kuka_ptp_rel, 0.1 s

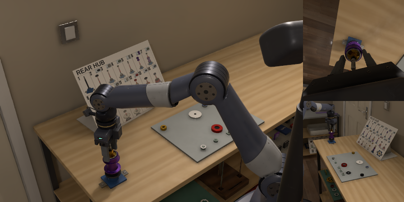R joints -35 42 60 -1 77 0, 509 317 129, 2 0 -100, 58 -82 1, 55. Torso joints 426. Base. Camera -347 741 938, 69 -49 -54, -60 -80 -4

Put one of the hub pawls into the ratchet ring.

PTP_REL {A1 -0.03, A2 -1.44, A3 0.61, A4 0.00, A5 0.83, A6 0.02}
